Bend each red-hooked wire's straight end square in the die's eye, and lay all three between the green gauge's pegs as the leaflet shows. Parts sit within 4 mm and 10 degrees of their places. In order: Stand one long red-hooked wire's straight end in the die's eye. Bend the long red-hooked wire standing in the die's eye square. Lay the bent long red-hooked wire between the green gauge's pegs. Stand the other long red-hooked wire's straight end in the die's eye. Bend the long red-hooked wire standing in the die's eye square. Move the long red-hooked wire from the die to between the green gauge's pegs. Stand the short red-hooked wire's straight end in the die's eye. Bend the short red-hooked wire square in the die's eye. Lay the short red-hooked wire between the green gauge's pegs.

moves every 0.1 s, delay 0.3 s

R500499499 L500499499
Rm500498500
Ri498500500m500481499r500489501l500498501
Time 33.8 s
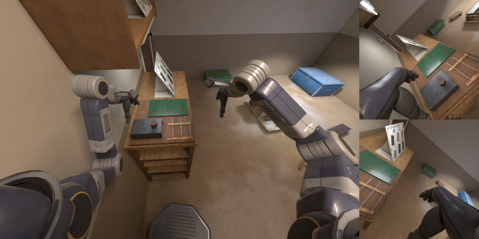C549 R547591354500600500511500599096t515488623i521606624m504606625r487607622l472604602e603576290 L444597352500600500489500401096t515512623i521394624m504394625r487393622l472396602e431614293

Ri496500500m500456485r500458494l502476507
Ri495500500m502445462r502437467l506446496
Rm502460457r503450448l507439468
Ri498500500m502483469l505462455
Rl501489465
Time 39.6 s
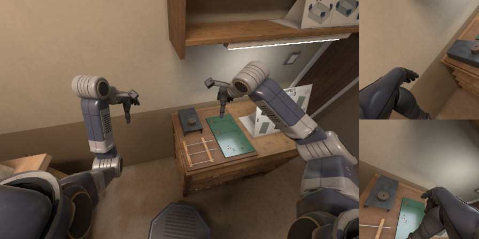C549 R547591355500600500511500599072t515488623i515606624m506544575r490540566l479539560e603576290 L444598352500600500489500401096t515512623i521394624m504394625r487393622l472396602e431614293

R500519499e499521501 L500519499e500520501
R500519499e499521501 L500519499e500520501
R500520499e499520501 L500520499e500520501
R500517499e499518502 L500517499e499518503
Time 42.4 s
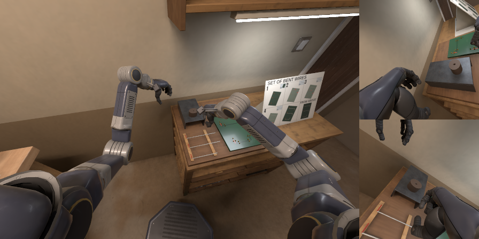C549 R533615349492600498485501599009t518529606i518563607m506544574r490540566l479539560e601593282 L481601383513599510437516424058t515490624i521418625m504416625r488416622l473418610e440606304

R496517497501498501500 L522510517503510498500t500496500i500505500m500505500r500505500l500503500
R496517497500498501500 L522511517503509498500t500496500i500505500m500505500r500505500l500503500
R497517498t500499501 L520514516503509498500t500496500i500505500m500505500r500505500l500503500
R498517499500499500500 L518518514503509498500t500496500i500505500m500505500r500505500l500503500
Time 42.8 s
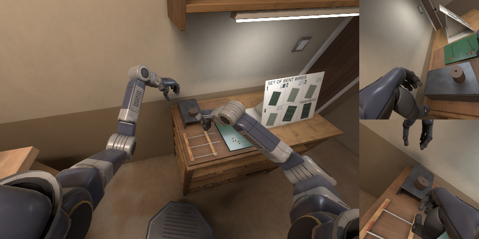C549 R531621349491600498481500598003t518533605i519558606m506543573r490540565l479539559e600597279 L490604390517598512428521434048t515485624i521423625m504422625r488421622l473422610e444601308

R498515499 L515521511503507499500t500496500i500505500m500505500r500505500l500504500
R498513498500499500500 L511521509502505499500t500496500i500505500m500505500r500505500l500504500
R499511498 L507520505501503499500t500496500i500505500m500505500r500505500l500504500
R499510498 L504517503501502499500t500496500i500506500m500505500r500505500l500505500
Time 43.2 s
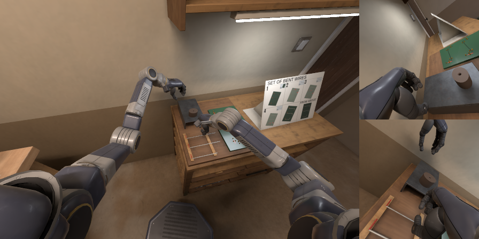C549 R529630348490600498479500598006t518531606i518562607m506543574r490540566l479539560e599601276 L501611399522597512418525448035t515480624i521430625m504429625r488429622l473426610e449596312

R499509499 L502515500t500496500i500506500m500505500r500505500l500505500
R500508500 L500513499501500500500t499495500i500506500m500505500r500505500l500506500
R500507499 L499513499t499495500i500506500m500505500r500505500l500506500
R499507498 L499512499t500495500i500506500m500505500r500505500l500506500
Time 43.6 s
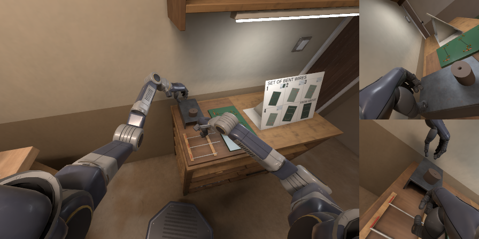C549 R528636348490599498478500598006t518531606i518562607m506543574r490540566l479539560e598603274 L505620402524596513416527453024t516475624i521437626m504435625r488435622l472431610e451594313

L499513498t500495500i500506500m500505500r500505500l500506500
L499516498t500496500i500505500m500505500r500505500l500506500
L499522498t500497501m500505500r500505500l500506500
R501501502 L501525499t499499501m500505500r500505500
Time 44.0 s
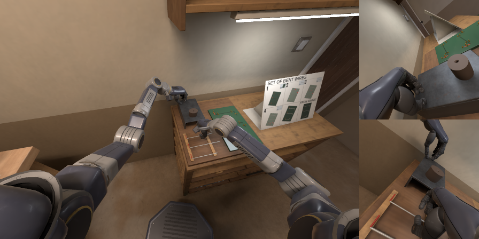C549 R528639348490600498478500598006t518531606i518562607m506543574r490540566l479539560e598605273 L505625403524596514416528454011t515469624i521444626m504441625r488441622l472439610e452596312

L502524498t499502502l501503499
L503523498t498503503i500503499
hold
Lt499503503
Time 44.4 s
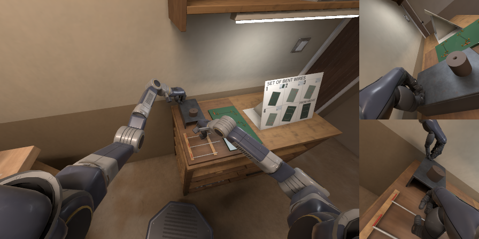C549 R529640349491600498478500598006t518531606i518562607m506543574r490540566l479539560e598605274 L504627404525596515416529454000t517457622i521447626m504448626r488447622l472446610e452596314

Lt499501500i499508497m500502499
L503523498t501485493i498517493m500507497
R502501503 Lt504472483i497525488m501511494
R502501503 Lt505468479i498527486m501511494
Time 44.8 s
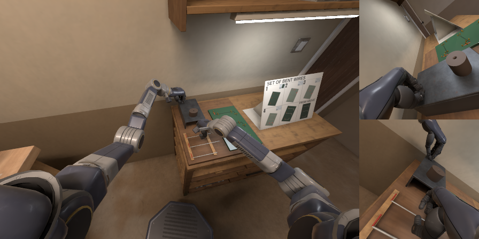C549 R529640349490600498478500598006t518531606i518562607m506543574r490540566l479539560e598605275 L504627405525596515416530454000t516453623i522445627m504449626r488449622l473447609e452596314

R501501502 Lt505469480
Li497526487
Lm498508496
hold
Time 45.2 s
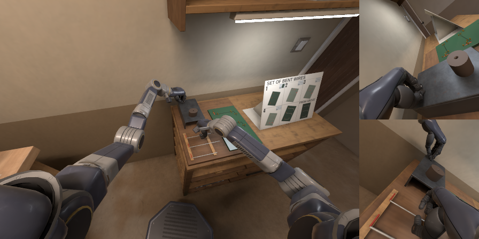C549 R529640349490600498478500598006t518531606i518562607m506543574r490540566l479539560e598605274 L504627405526595516417530454000t517452621i522447626m506452623r488449622l473447609e452596313

R500502501e502498500
R499507501e501500499
R499511501500500501500e500504496
R500513501
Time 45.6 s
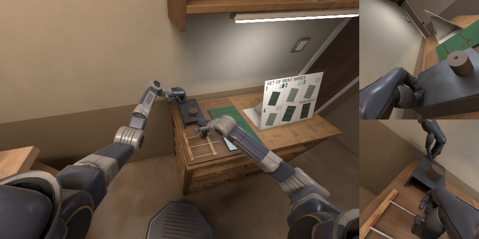C549 R529640350490600498478500598006t518531606i518562607m506543574r490540566l479539560e598605274 L505627405526595516417531454000t516451621i521446626m505453623r488449622l473447609e452596314

R501512501
R500507500
hold
Lt505471481i498525488
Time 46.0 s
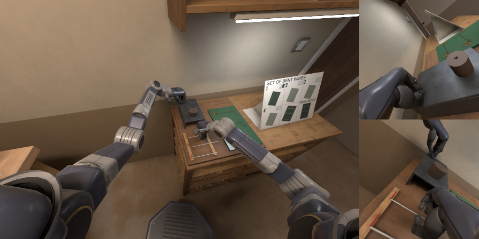C549 R529644350490599498478500598006t518531606i518562607m506543574r490540566l479539560e598606273 L505627405527595516417531454000t515451621i521446626m505453623r488449622l473447609e452596313

Lt503478486i498521491m499505498
Lt502486491i499516493m499503499
Lt501494495i500511496m499500501
R499500500 Lt500503499i500506498m500497502
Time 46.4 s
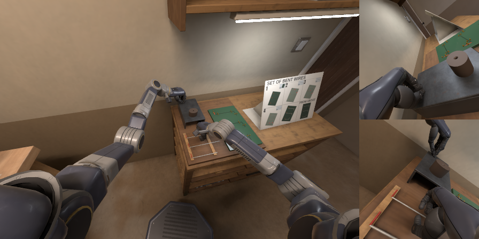C549 R529646349490599498478500598006t518531606i518562607m506543574r490540566l479539560e597607272 L505627405526595516417531454000t515451621i521446626m505453623r488449622l473447609e452596313

Lt499507501i499502499m500496503
hold
Lt499502501i499504499
R500500500 Lt501486495i498513495m500501500
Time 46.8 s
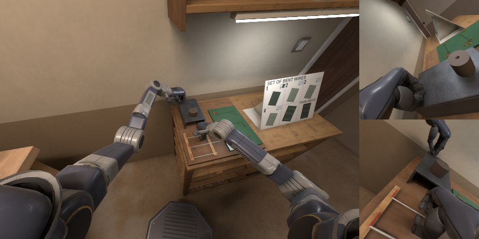C549 R529645349489599498478500598006t518531606i518562607m506543574r490540566l479539560e597607272 L505627405527595516417531453000t516454620i523447626m504454622r488449622l473447609e452596313

Rt500502500i500499500 Lt503473486i497521490m500505498
Rt500505500i501495500 Lt503476488i497519491
Lt502484493i497516493m501502500
Ri501495500 Lt503489495i501514494m501501500
